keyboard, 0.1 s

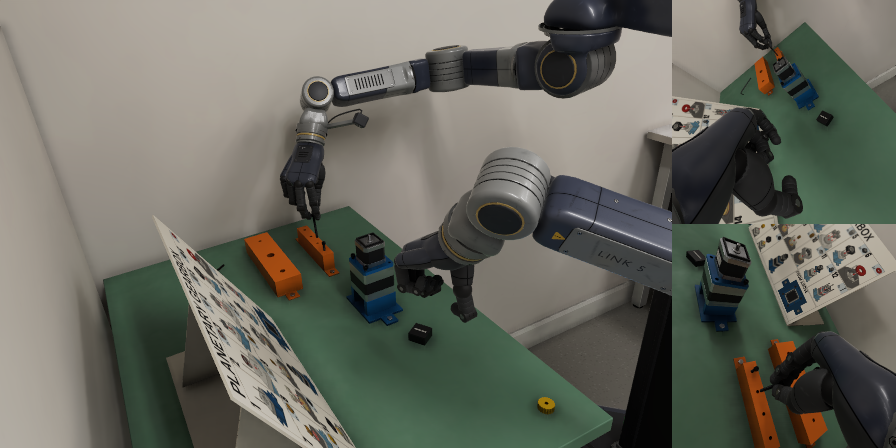R -90 493 981, 0 100 0, -33 0 -95, 0, tips 15 40 124, 24 52 126, 6 55 125, -10 41 64, -22 40 57. L 99 436 567, 0 100 0, 52 0 -85, 27, tips 16 -18 107, 16 -76 108, 6 -44 74, -10 -40 66, -22 -39 60. Base. Camera 607, -4 47 88, 100 9 0

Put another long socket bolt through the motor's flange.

R> d2 r2 s2
